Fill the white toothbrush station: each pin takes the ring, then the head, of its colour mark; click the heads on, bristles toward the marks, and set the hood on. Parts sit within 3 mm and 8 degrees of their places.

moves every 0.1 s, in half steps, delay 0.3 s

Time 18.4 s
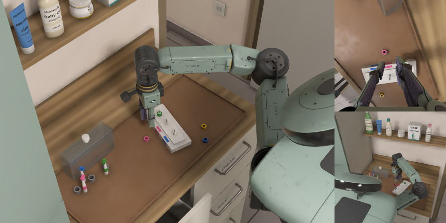C548 R483794504500600500467500595028e573742510

R500512498
hold
hold
hold
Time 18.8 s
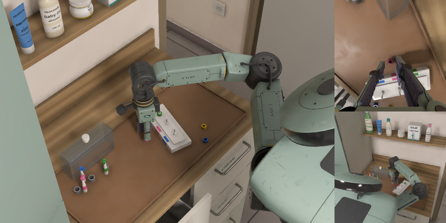C548 R480802500500600500474500596028e569748513

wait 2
R500510502
R500520502
R500524500
R500520500500502500482
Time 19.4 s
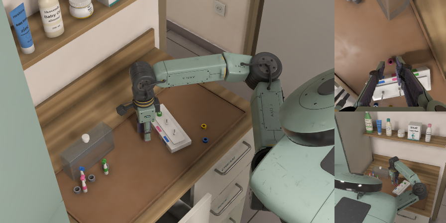C548 R480803500500600500473500596028e570749513

R500514500
R500508500
R500504500
hold
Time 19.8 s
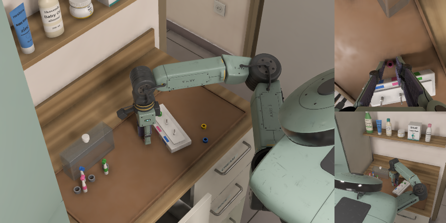C548 R481807500500600500474500597027e570750513

hold
hold
R500502500500500500494
R500502500500500500504
hold
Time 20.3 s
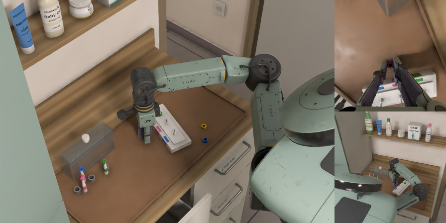C548 R481808500500600500474500597015e570751514

hold
R500488500
R502472501
R505448503500506500500
R512430509500514500500
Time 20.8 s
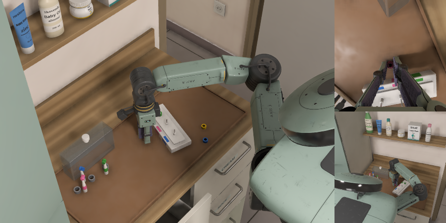C548 R481808500500600500474500597015e570751513

R532428521500520500500
R551442535500526500500
R561468541500526500500
R559492540500520500500
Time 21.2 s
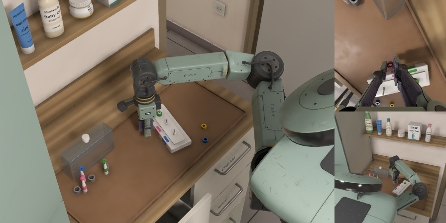C548 R482798501500600500479500598015e571746512

R544512531500514498500
R525524517
R510520506
R502512501
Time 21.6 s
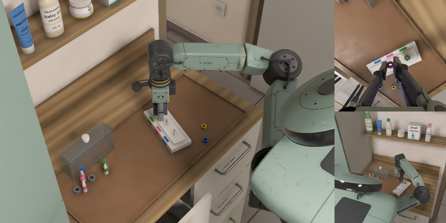C548 R494790509499600500497500600015e584743509

hold
hold
hold
hold
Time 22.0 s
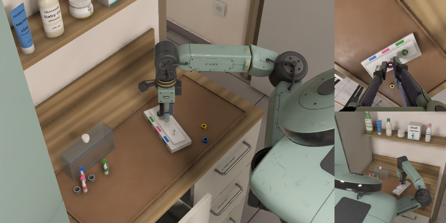C548 R497793511500600500499500600015e587744509

hold
R500510500
R500520500
R500524500
R500522500
R500520500
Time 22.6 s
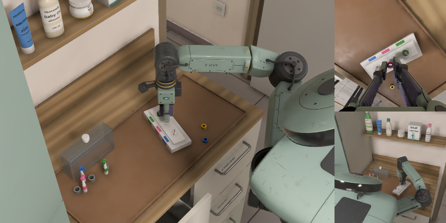C548 R497795511500600500499500600015e587745509

R500518500
R500512500
R500508500500502502513
hold
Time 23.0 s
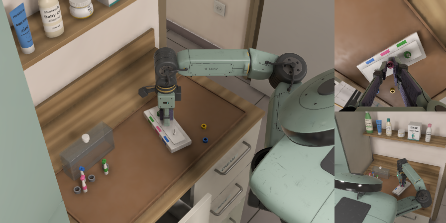C548 R497800511500600500499500600015e587747510

R500500500500500500500
hold
R500500500
hold
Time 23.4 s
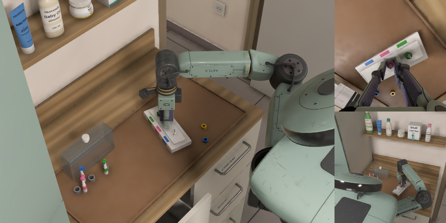C548 R497801511499600500500500600024e588748510

hold
R500486500
R502468500
R510448498500502500500
R520440491500506500500
R553452479500522500500
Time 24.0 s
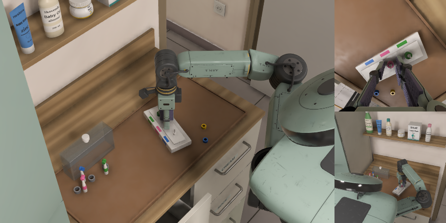C548 R497800511500600500500500600028e587747510

R584474466500538500500
R603496459500546500500
R603516459500548498500
R588540465498544499500
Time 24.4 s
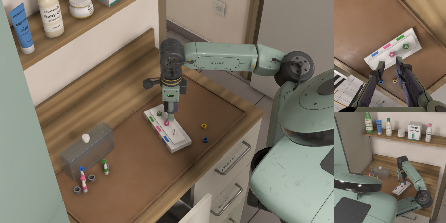C548 R503789509499600500508500600028e593742507

R566558474498536499500
R536558485500522498500
R513548495
R502528500500502500500
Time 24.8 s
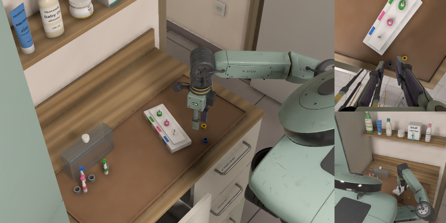C548 R526794500499600501543500590028e617742494

R502512500
R502504500
hold
hold
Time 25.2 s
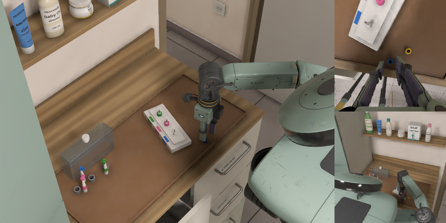C548 R529802499500600501550500587028e620744494

hold
hold
R500510500
R500518500
R500522500498500500500
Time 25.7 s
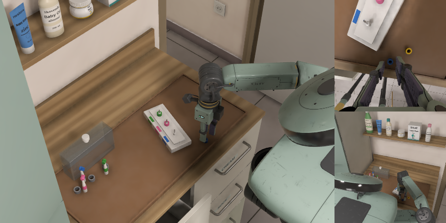C548 R529803499500600501550500587028e620744494

R500522500498500500482
R500516500
R500508500
hold
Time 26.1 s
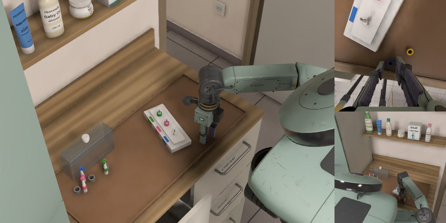C548 R529806499500600500550500587028e620745494

hold
R500486500
R498468500500500500494
R490442500500500500504
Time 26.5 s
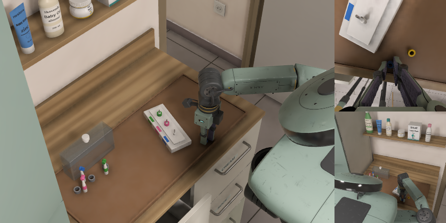C548 R529808499500600500550500587015e620746495

R474426502e471472509
R445430503e439490537
R421448504e415494549
R407472508
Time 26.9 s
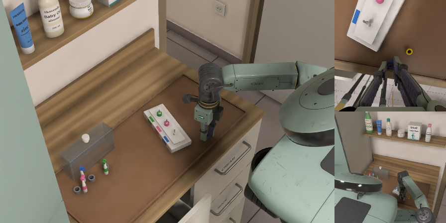C548 R528799499499600500550500587015e617742495

R415494506502500500500
R437514505e438512531
R464526504e464540531
R484522502e484534520
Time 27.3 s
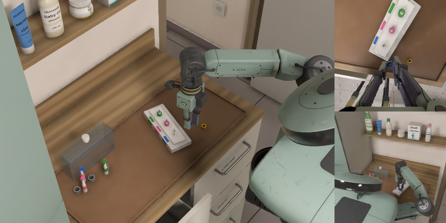C548 R511789500500600499550500587015e598739504

R496512501
hold
hold
R500500500
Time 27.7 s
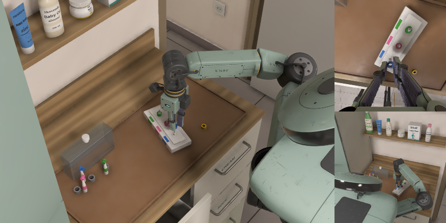C548 R504793501500600500550500587015e593744508

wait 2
R500510500
R500520500
R500524500
R500524500
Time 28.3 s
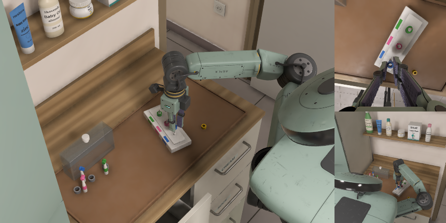C548 R504793501500600500550500587015e593745508

R501522498
R500518500
R500510500
R500506500500500500513
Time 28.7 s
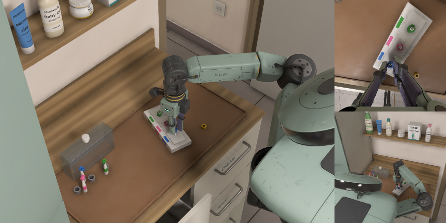C548 R504798501500600500550500587015e593747509

hold
hold
hold
hold
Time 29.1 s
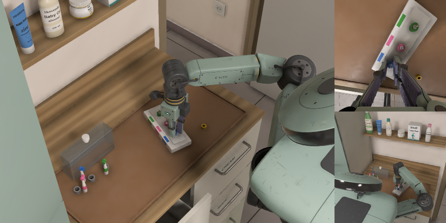C548 R504801500500600500550500587015e593748509

hold
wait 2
R500484500
R498466499
R490442492500502500500
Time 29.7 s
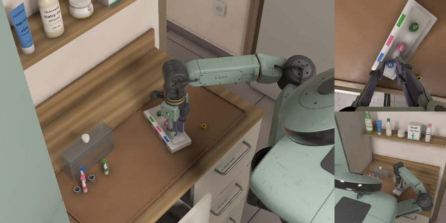C548 R504801500500600500550500587028e593748509

R475428481500508500500
R448434461500522500500
R418448441500536500500e406468504
R403466430500548500500e387486508
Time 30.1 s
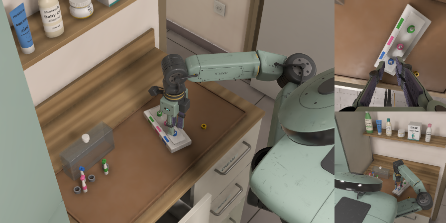C548 R503794500500600500550500586028e592744508

R401480429500554500500e382492503
R401488427500556502500e378502498
R401492427500556502500e380504489
R396498424500556502500e376508480
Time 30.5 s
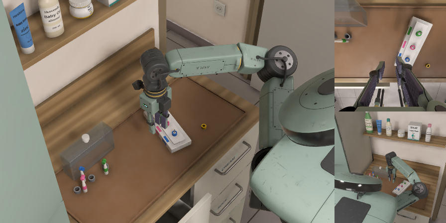C548 R487782488500600500570500571028e574737508

R399502427500556502500e387498467
R398504425500556502500e386508461
R403506428500552502500e393512455
R408516433499542502500e406508452
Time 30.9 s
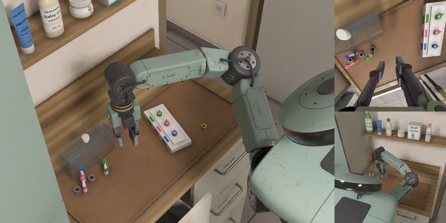C548 R462780470501600500595499531028e540737503

R421522445500530502500e425504454
R446528461500516502500
R471532480
R486524495
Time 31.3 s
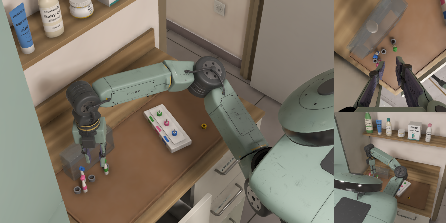C548 R444782456501600500600499499028e523738495

R496512501
R500504502500502502500
R500502502
hold
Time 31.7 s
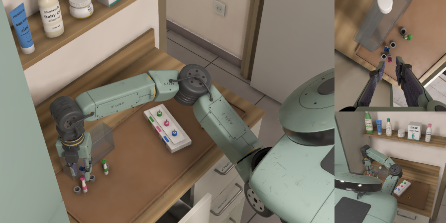C548 R436787450501600500600499492028e515740490

hold
hold
R500516500
R500534500
R500556500
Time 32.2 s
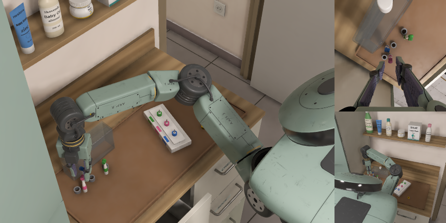C548 R436788450500600500600500491028e515741491

R500566500498502500500
R500556500
R500538500500500500472
R500522500
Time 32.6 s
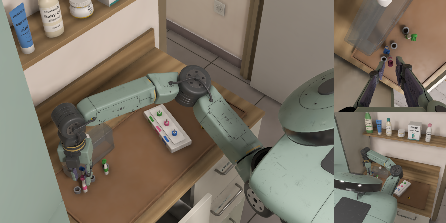C548 R436795450500600501600500491028e515743492

R500510500
hold
hold
hold
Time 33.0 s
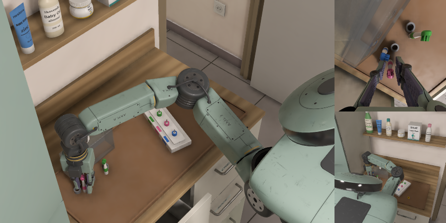C548 R436805450500600500600500491021e515748494

hold
hold
R500484500
R500466500
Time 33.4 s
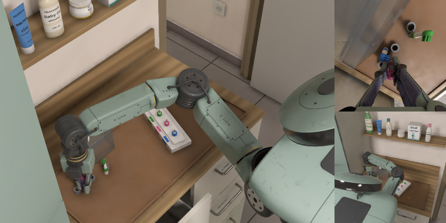C548 R436805450500600500600500491011e515748494

R503442503
R508424508500496500500
R530428530500480500500
R553444551500462500500
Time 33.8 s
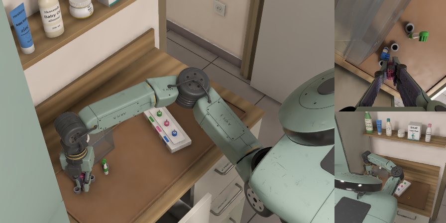C548 R436801450500600500600500491010e515746493

R564464563500446498500e562506543
R564480561500436498500
R559490558500432498500
R557492556501432498500
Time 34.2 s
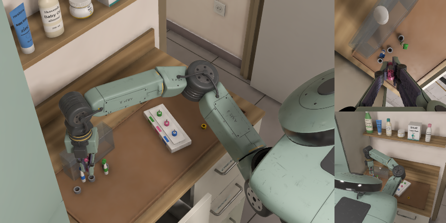C548 R444785458499600500599501510010e526741498

R559494558501430498500
R558496556500430498500
R557498556500430498500e567506523
R557498558500432498500e570500518
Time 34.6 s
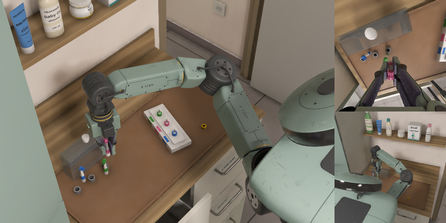C548 R457783471499600500581500558010e539745507

R559498558500432500500e575492513
R558502554500432500500e571502512
R559502558501430498500e568504509
R559502558500430498500e569506506
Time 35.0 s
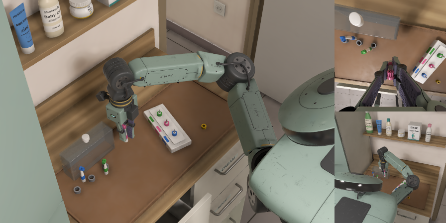C548 R468782482500600500547500588010e550747510

R559504558500430500500e570500502
R559506558500432500500e570502500
R562512561501444498500e571502496
R561520559501458498500e568500492
